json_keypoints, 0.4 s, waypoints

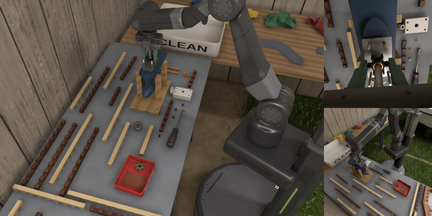R 634 59 247, 0 0 -100, -91 -41 0, 39. Base. Camera -104 866 1115, 43 -52 -74, -77 -64 0
{"arm": {"points": [634.0, 59.8, 367.5, 660.3, 71.3, 247.3, 606.8, 47.6, 247.6]}, "base": [0.0, 0.0, 0.000]}

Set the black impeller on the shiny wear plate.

{"arm": {"points": [633.5, 59.9, 352.4, 658.1, 70.7, 232.4, 608.3, 48.6, 232.5]}}
